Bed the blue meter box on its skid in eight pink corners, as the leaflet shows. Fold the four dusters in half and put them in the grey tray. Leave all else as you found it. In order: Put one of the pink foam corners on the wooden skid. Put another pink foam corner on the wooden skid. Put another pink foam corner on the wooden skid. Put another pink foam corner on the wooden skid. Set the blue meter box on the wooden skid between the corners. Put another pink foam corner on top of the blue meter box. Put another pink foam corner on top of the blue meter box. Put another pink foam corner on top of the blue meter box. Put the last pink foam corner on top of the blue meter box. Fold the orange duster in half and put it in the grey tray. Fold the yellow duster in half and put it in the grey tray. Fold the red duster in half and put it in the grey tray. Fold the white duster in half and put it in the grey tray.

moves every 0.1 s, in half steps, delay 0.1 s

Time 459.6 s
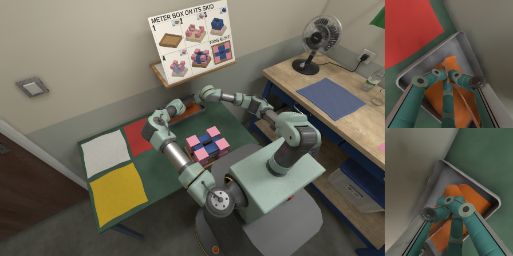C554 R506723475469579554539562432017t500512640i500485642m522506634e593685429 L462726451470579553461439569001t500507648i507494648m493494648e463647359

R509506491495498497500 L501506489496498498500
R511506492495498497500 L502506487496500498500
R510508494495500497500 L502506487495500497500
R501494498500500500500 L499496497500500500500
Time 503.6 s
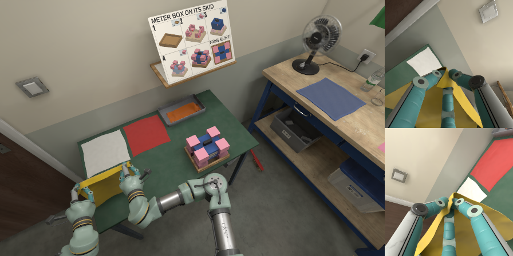C554 R428680334451518585509598485000t500491648i504505649m493505649e524670306 L386680310450518585491402516001t500508649i505493648m494493649e363673213

R504486497502500501500
hold
hold
hold
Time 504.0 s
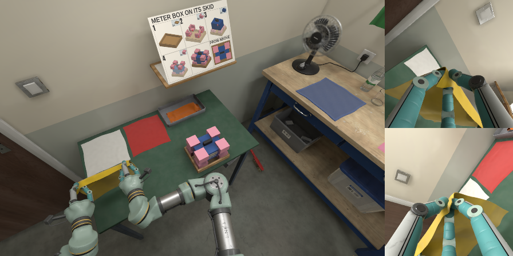C554 R428679334450517585509598485000t500491648i504505649m493505649e524669306 L386679310450517585491402515001t500508649i505493648m494493649e363673213

hold
hold
hold
hold
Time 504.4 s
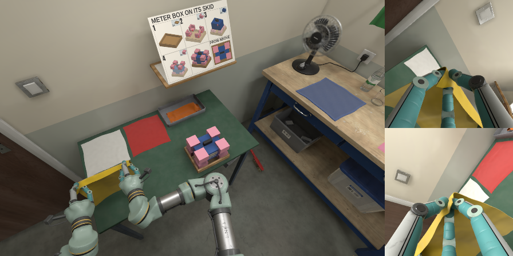C554 R428679334450517585509598485000t500491648i504505649m493505649e524669306 L386679310450517585491402515001t500508649i505493648m494493649e363673213

hold
hold
hold
hold
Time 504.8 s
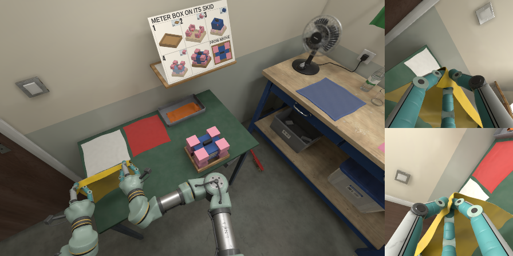C554 R428679334450517585509598485000t500491648i504505649m493505649e524669306 L386679310450517585491402515001t500508649i505493648m494493649e363673213

B502496500
B505490500
R502498501 B508482500
B511475500
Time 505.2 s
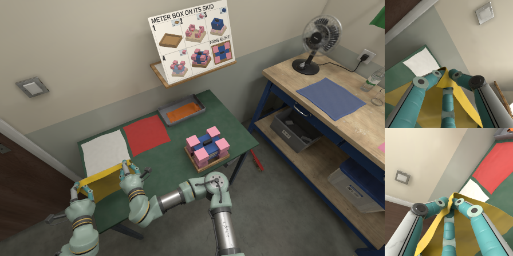C554 R430679337451517585509598485000t500491648i504505649m493505649e526669310 L387679313450517585491402515001t500508649i505493648m494493649e365673217

B514469500
B516463500
B519457501
B522451501
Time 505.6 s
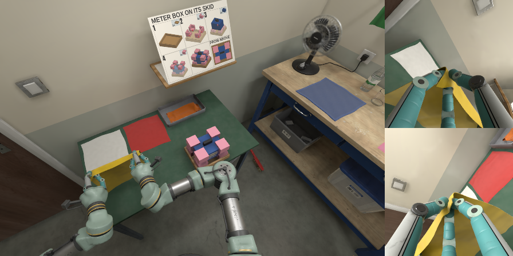C554 R440679351451517585509598485000t500491648i504505649m493505649e536669323 L397679326450517585491402515001t500508649i505493648m494493649e375673230

B524447500
B525443500
B527439500
B529436500
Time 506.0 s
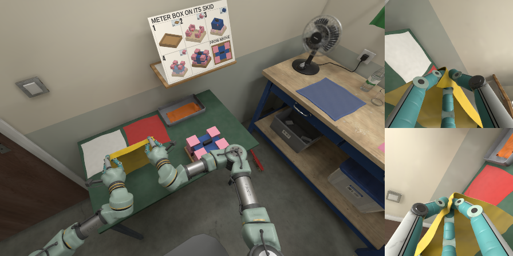C554 R455679372450517585509598485000t500491648i504505649m493505649e551669344 L413679347450517585491402515001t500508649i505493648m494493649e390673251

B529434500
B530432501
B530431501
B531432500
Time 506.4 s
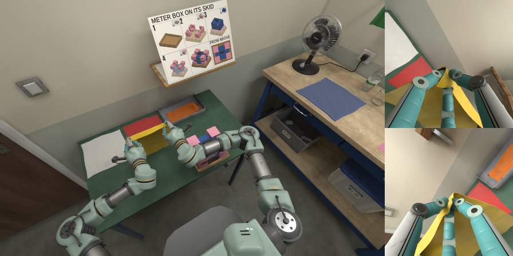C554 R473679397450517585509598485000t500491648i504505649m493505649e569669369 L431679372450517585491402515001t500508649i505493648m494493649e408673275

B530433500
B529434500
B528436501
B527439500
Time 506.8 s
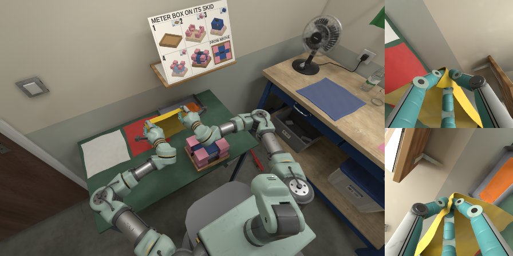C554 R491679421450517585509598485000t500491648i504505649m493505649e587669394 L449679397450517585491402515001t500508649i505493648m494493649e426673300

B526443500
B524448500
B521453501
B518458500
